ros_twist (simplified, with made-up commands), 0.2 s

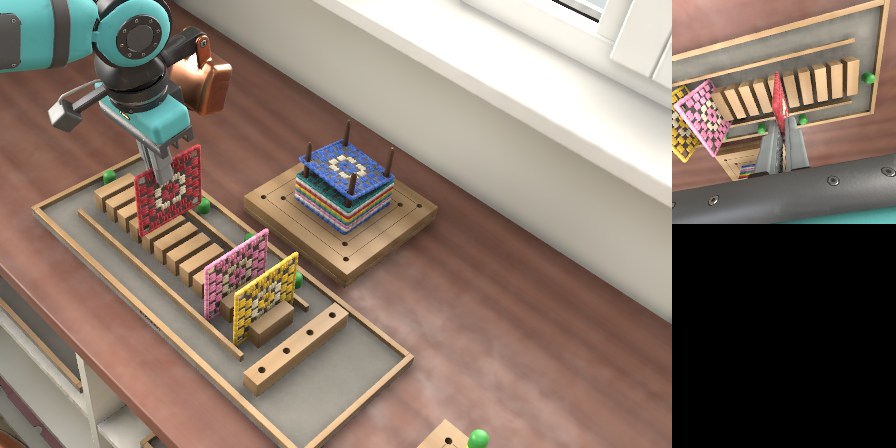R 489 -145 951, 15 -4 -99, 16 99 -2, 5. Camera -34 -667 1593, 64 33 -70, 55 -83 11

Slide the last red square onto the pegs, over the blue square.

twist: {linear: {x: 0.059, y: -0.032, z: 0.102}, angular: {x: -0.46, y: 0.07, z: 0.00}}
gripper: {position: 0.000}
